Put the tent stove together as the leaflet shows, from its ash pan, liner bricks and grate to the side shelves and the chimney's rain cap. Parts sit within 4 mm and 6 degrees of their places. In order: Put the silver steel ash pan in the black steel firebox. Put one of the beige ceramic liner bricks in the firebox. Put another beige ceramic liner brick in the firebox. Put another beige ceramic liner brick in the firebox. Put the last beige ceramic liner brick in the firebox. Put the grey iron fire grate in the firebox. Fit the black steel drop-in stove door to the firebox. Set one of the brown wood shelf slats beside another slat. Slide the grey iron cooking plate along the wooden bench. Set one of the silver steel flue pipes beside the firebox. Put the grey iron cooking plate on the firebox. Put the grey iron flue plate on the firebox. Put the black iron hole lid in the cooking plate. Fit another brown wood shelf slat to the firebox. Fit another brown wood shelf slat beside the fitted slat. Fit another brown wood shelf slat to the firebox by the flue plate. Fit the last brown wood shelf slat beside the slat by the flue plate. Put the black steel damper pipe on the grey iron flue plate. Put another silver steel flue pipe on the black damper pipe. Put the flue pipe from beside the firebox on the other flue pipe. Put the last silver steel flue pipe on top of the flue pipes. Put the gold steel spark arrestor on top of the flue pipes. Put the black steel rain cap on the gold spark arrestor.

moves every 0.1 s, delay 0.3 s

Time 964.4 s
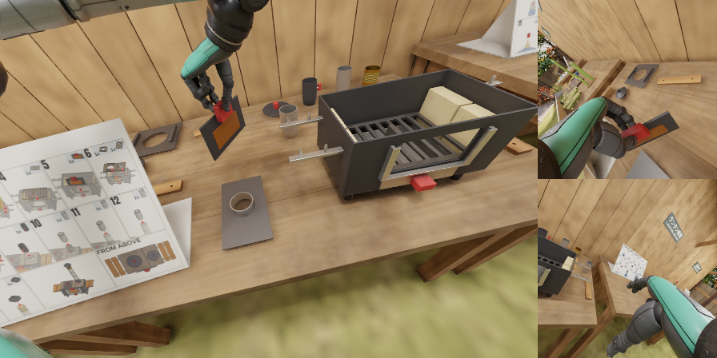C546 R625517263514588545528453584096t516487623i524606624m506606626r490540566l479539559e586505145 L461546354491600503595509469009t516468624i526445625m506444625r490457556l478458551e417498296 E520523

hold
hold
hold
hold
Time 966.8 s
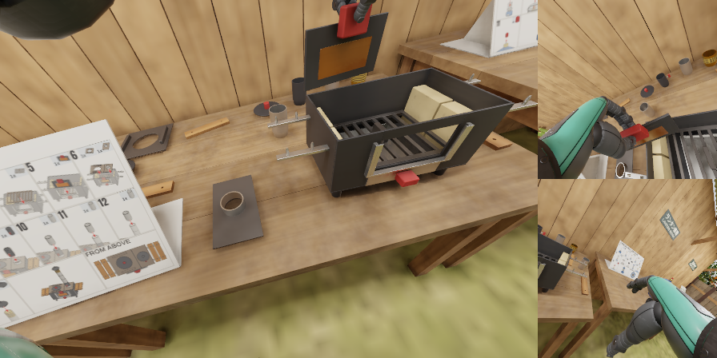C546 R625517263514588544528453584096t516487623i524606624m506606626r490540566l479539559e587505143 L527513344490599510551514415009t513468624i524445625m508443626r490457556l478458551e466486285 E520523

L540503457501516500500e515499489
L534511463501514501500t508462481i495517492m498522486e513502492
L527519471501511501500e510505496
L517526481500508500500e503507503
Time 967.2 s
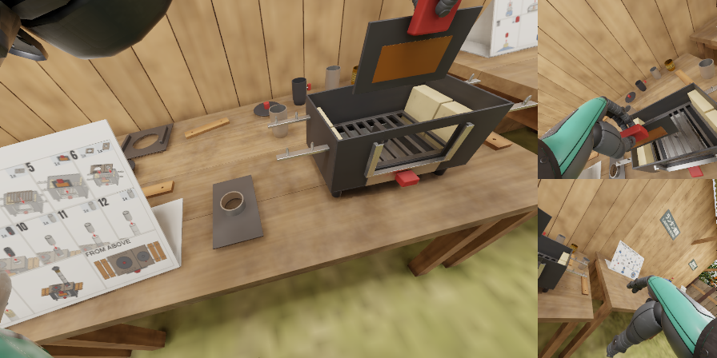C546 R625517263514588544528453584096t516487623i524606624m506606626r490540566l479539559e587505143 L546513327492599513529515406009t512468624i525445625m506443626r490457556l478458551e474489283 E520523

L508525490500505500500i501517493m498520488e500507506
L502516496e497506506
L500504498500501500500e499502502
L500498499t503461481i497518492e499500500
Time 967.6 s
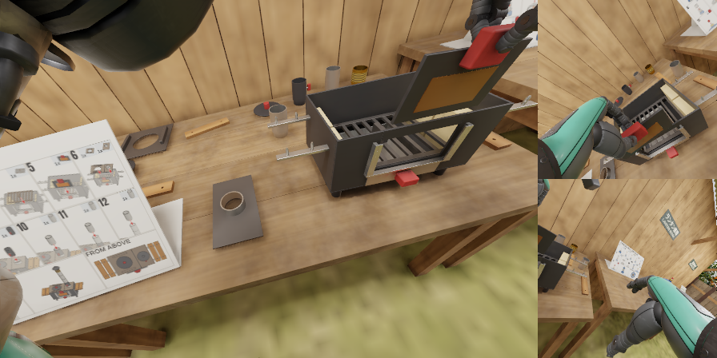C546 R625517263514588545528453584096t516487623i524606624m506606626r490540566l479539559e587505143 L556522316493599515515516402009t516468624i519444625m507445625r490457556l478458551e478491281 E520523

Le499500500
hold
hold
hold
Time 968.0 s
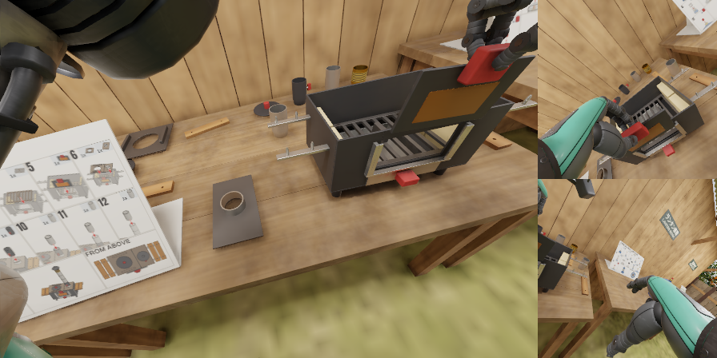C546 R625517263514588545528453584096t516487623i524606624m506606626r490540566l479539559e587505143 L556524316493599515513516402009t516468624i524444625m506445625r490457556l478458551e477492283 E520523

hold
hold
L501497499
hold
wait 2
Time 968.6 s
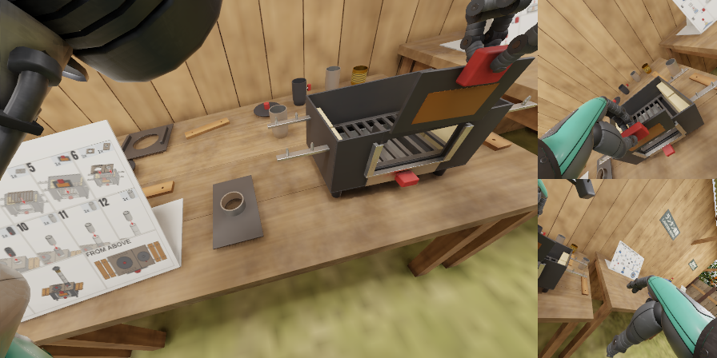C546 R625517263514588545528453584096t516487623i524606624m506606626r490540566l479539559e587505143 L556525316493599515513516402009t516468624i525444625m506445625r490457556l478458551e478492283 E520523

E498498
E482488
E454471
Li495519491 E426454
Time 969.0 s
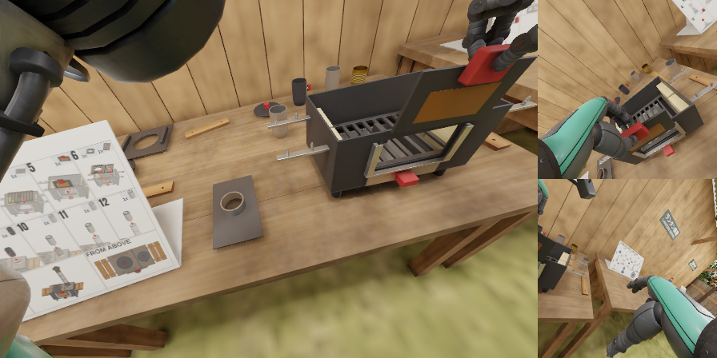C546 R625517263514588545528453584096t516487623i524606624m506606626r490540566l479539559e587505143 L556525316493599515513516402009t516468624i525444625m506445625r490457556l478458551e478492282 E520523

E414447
E425454
hold
hold
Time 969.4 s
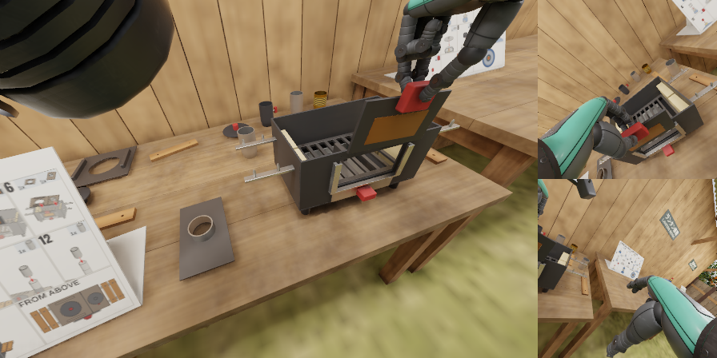C541 R617519283506588546513453587096t516487623i524606624m506606626r490540566l479539559e599507158 L540527323491599514530516406009t516468624i525444625m506445625r490457556l478458551e469495277 E509516

hold
hold
hold
hold
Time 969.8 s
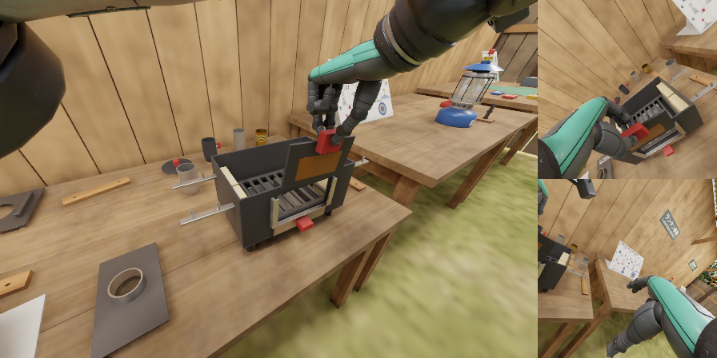C534 R604522304498588547496453588096t516487623i524606624m506606626r490540566l479539559e610510178 L521529329488599512547516413009t516468624i525444625m506445625r490457556l478458551e459497270 E497509

hold
L499499500
L497500500501501499500
L496502500
L495502501501501498500
L496503501501501499500
L496502501502501499500
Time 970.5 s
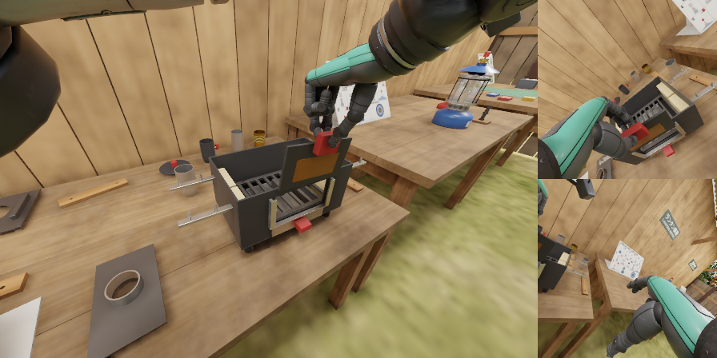C534 R603522304497588547496453588096t516487623i524606624m506606626r490540566l479539559e610510178 L520530329488599512547516413009t516468624i525444625m506445625r490457556l478458551e458498270 E497509

L496502500502502499500t502461481
L496502500
L496501502500501499500
L497500504
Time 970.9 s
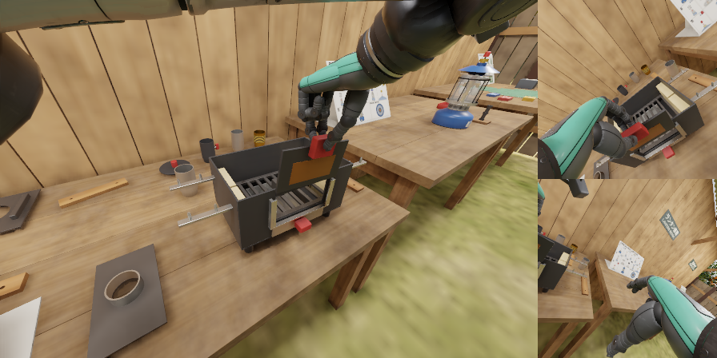C534 R603522304497588547496453588096t516487623i524606624m506606626r490540566l479539559e611510178 L519532330490599514546517413009t516468624i525444625m506445625r490457556l478458551e455498271 E497509

L497499505
L497499504
L497500504
L498501503500500501500
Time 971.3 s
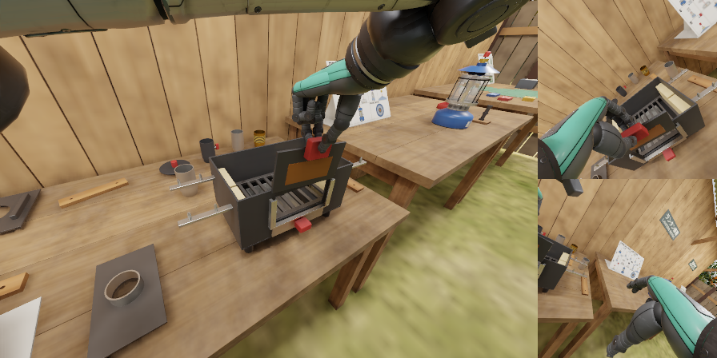C534 R603522304497588547496453588096t516487623i524606624m506606626r490540566l479539559e611510178 L517533331492599515545517412009t515468624i525444625m506444625r490457556l478458551e452498272 E497509

L499503501
L500504500e501500500
L501504500e502498499
L503502501
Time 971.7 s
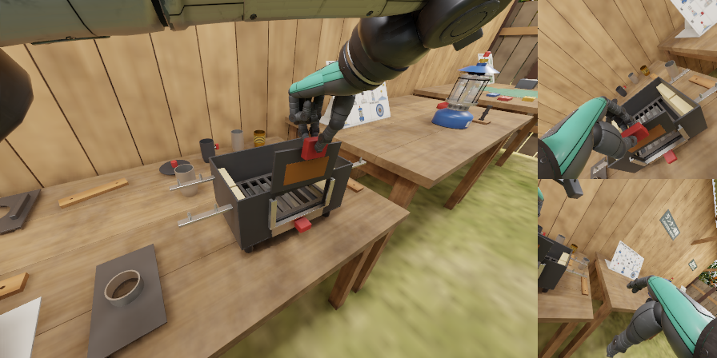C534 R603522304497588547496453588096t516487623i524606624m506606626r490540566l479539559e611510178 L516534333492599514545517412009t515468624i525444625m506445625r490457556l478458551e452499273 E497509

L504500502
L502501501
L499502500502500498500
L496503498502500497500
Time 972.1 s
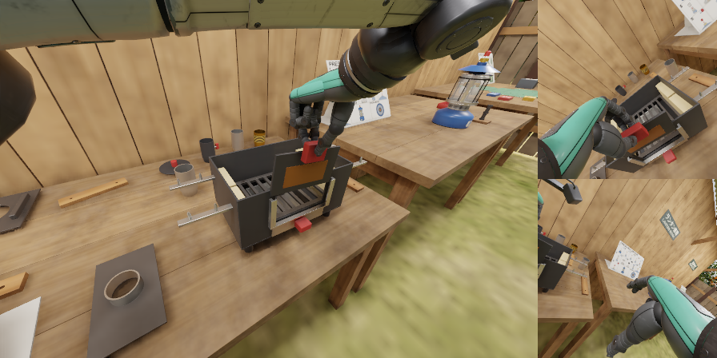C534 R603522304497588547496453588096t516487623i524606624m506606626r490540566l479539559e611510178 L517536333491599514545517412009t515468624i525444625m506445625r490457556l478458551e453499272 E497509

L496503497502501496500
L496503497501501497500
L497504498500500497500
L496505499499500497500
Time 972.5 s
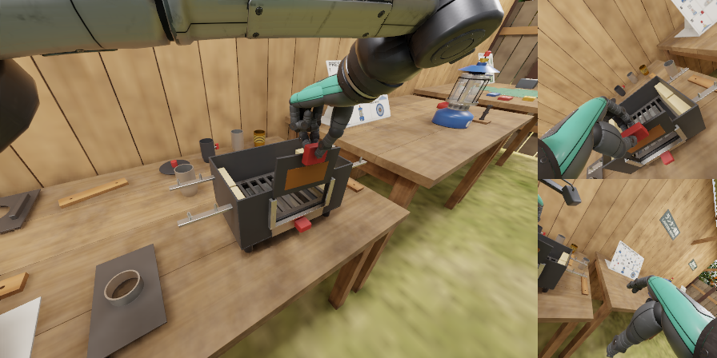C534 R603522304497588547496453588096t516487623i524606624m506606626r490540566l479539559e611510178 L517537333493599515545517412009t515468624i525444625m506445625r490457556l478458551e451500273 E497509

L497505499
L497506499499500498500
L500497500500500500500
L500496500
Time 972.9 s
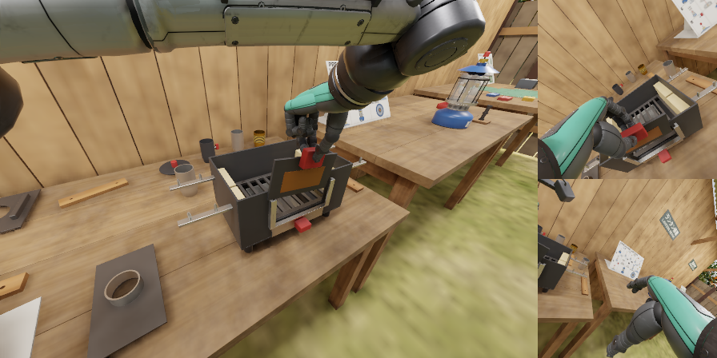C534 R603522304497588547496453588096t516487623i524606624m506606626r490540566l479539559e610510178 L516539333498599516546515412009t515468624i525444625m506445624r490457556l478458551e448501274 E497509

hold
hold
hold
hold
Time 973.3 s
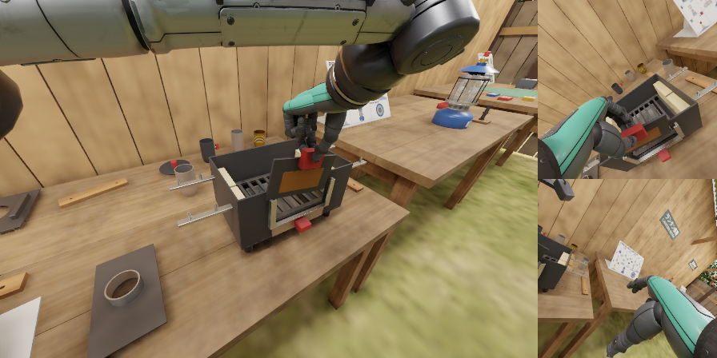C534 R603522304497588547496453588096t516487623i524606624m506606626r490540566l479539559e611510178 L516539332498599515546514412009t515469624i525444625m506445624r490457556l478458551e448501274 E497509

L500490499
L500481499
L500475499
L501477498501501499500
L504485491506501496500t505461481i495520491
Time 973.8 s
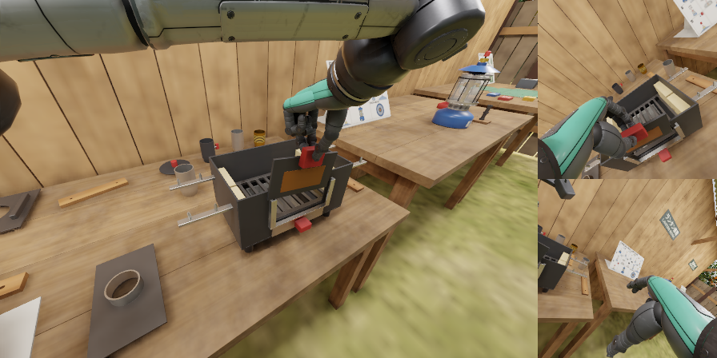C534 R603522304497588547496453588096t516487623i524606624m506606626r490540566l479539559e611510178 L516537332498599515546514412009t515468624i525444625m506444625r490457556l478458551e448500274 E497509

L507493484509500493500
L506498486507500494500i497519491
Li501517493e497496498
hold
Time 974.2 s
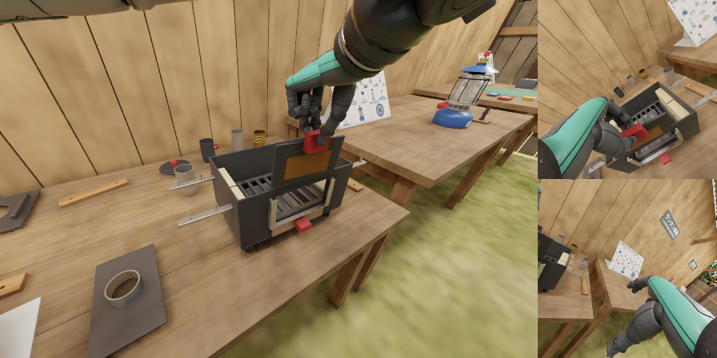C534 R604522304497588547496453588096t516487623i524606624m506606626r490540566l479539559e611510178 L517530330502598520546517413009t514468624i521444625m506444625r490457556l478458551e447498272 E497509

L500499499t501461480m499517490
Lt500461480i499519491
L500498499500501501500
L500497500500503501500i495519490m497516490
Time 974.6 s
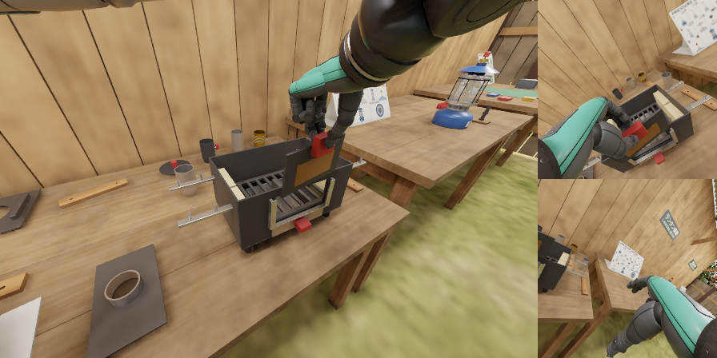C534 R603522304497588547496453588096t516487623i524606624m506606626r490540566l479539559e611510178 L519530328506597524546518413009t518468625i522443626m506446624r490457556l478458551e445497272 E497509

L500498500500504501500
L499498499500504501500t508461481i491516492m496520489
L499498499500504501500t512462482m495522488
L499498499500504501500t514463481i494513493m495524486
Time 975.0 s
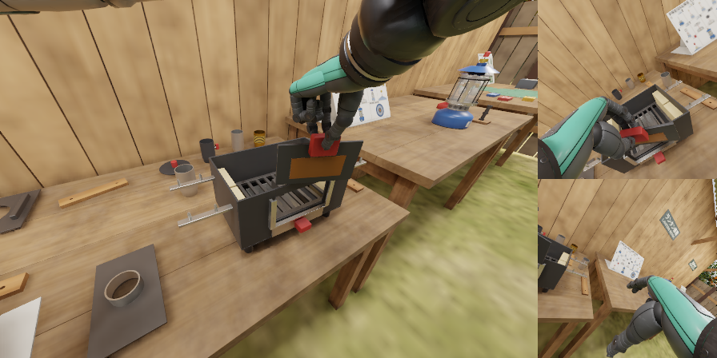C534 R603522304497588547496453588096t516487623i524606624m506606626r490540566l479539559e611510178 L519530328505597523544519412008t510468624i528449624m509442626r490457556l478458551e445497272 E497509

L500499500500504501500t515463482i498514494m497525486
L500499500500504501500t514462481i496515493m497524486
L500498500500504501500t513462481i493516491m496523486
L500498499500504500500t513462481i496517492
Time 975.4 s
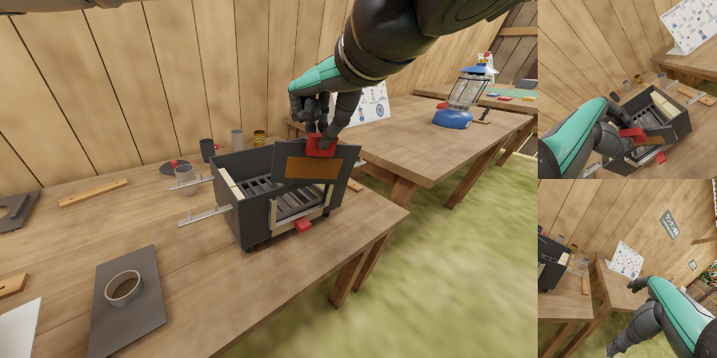C534 R603522304497588547496453588096t516487623i524606624m506606626r490540566l479539559e611510178 L518530328505597523539519410008t509467624i526448624m508442626r490457556l478458551e443497272 E497509

L500498499500505501500i500516493m497520487
L499498499499505501500t505461480i498518492m498518489
L499498499499504501500i493521490m498517490
L500498499500503501500t502461480i498519491
